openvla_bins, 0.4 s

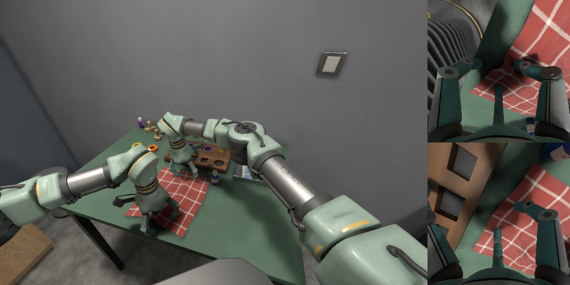R -110 124 718, 15 77 61, -26 63 -73, 110, tips 0 -109 129, 33 19 146, -36 18 147. L -178 250 546, 4 84 55, -70 -37 61, 65, tips 0 38 146, 35 -20 147, -36 -21 147. Base. Head -19 35. Camera 534, 0 -82 -57

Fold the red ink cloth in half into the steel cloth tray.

128 128 128 128 128 128 194 128 128 128 128 128 128 128 128 128 128 128 128 128 128 128 86 128 115 128 128 128 128 135 132 128 128 128 128 128 128
